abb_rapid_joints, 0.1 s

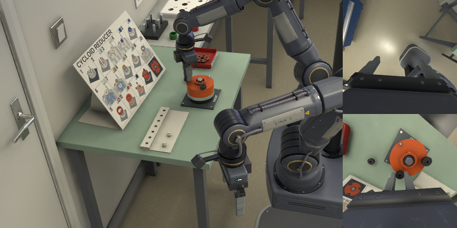R joints -24 33 -24 84 -8 66 151, 518 -192 101, 1 0 -100, -58 81 0, 23. L joints 7 -21 -27 105 -26 84 -4, 202 461 200, 0 0 -100, 47 -88 0, 110. Torso joints 405. Base. Camera -10 1367 1186, 29 -74 -61, -95 -30 -9
T_ROB_R: MoveAbsJ [-23.9,33.4,-23.8,83.5,-7.5,66.4,150.9], vmax, fine, tool0;
T_ROB_R: g_MoveTo 23.2;
T_ROB_L: MoveAbsJ [6.5,-21.3,-26.6,104.5,-26.1,83.9,-3.9], vmax, fine, tool0;
T_ROB_L: g_MoveTo 110.0;
Set_torso [405.2];
Set_base [0.0,0.0,0.0];

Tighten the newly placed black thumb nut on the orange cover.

T_ROB_R: MoveAbsJ [-23.7,33.4,-23.7,83.5,-7.6,66.5,150.5], vmax, fine, tool0;
T_ROB_R: g_MoveTo 38.2;
Set_base [0.1,0.0,0.0];
